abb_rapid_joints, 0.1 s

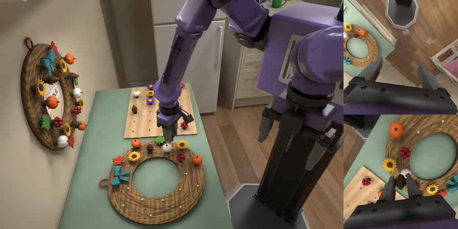R joints 133 -6 -19 125 64 -23 14, 374 -337 113, 0 -1 -100, 96 28 -1, 31. L joints 134 29 67 116 98 91 -133, 383 55 362, 0 0 -100, 0 100 0, 94. Torso joints 839. Base. Camera 769 146 738, -49 -59 -64, -74 67 -5
T_ROB_R: MoveAbsJ [132.8,-5.6,-18.6,124.6,64.4,-22.9,13.8], vmax, fine, tool0;
T_ROB_R: g_MoveTo 31.1;
T_ROB_L: MoveAbsJ [134.1,29.4,67.0,115.6,98.1,91.4,-133.0], vmax, fine, tool0;
T_ROB_L: g_MoveTo 94.0;
Set_torso [839.1];
Set_base [0.0,0.0,0.0];

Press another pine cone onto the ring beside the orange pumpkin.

T_ROB_R: MoveAbsJ [132.7,-14.3,-11.2,122.4,65.0,-24.5,25.0], vmax, fine, tool0;
T_ROB_R: g_MoveTo 0.4;
T_ROB_L: MoveAbsJ [134.1,29.4,67.0,115.7,98.1,91.4,-132.9], vmax, fine, tool0;
Set_base [0.0,0.1,0.0];
